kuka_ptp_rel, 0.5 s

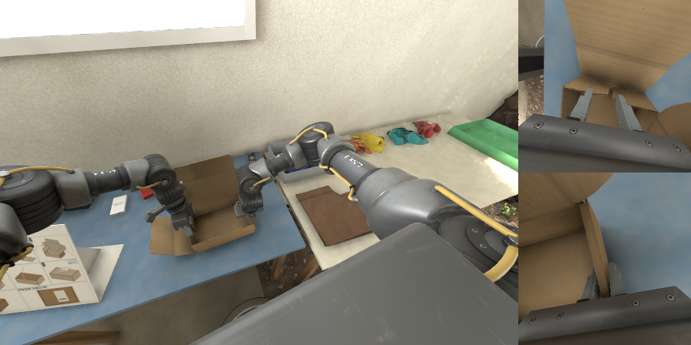R joints 75 18 -112 100 -64 -36 -6, 494 -136 837, 31 -2 -95, -6 -100 0, 15. L joints 85 9 -113 82 -68 6 71, 499 101 887, -13 0 -99, 99 -5 -13, 42. Torso joints 825. Base. Camera 119 -31 1521, 62 -27 -73, -40 -92 0

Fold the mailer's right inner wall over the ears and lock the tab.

R: PTP_REL {A1 -0.33, A2 0.00, A3 -0.08, A4 -0.27, A5 0.60, A6 -0.35, A7 -0.52}
R: GRIP(7.2)
L: PTP_REL {A1 0.00, A2 0.09, A3 0.00, A4 0.06, A5 0.03, A6 -0.02, A7 -0.03}
L: GRIP(44.3)
SET_base({forward 0.0, left 0.0, turn_left -0.05})
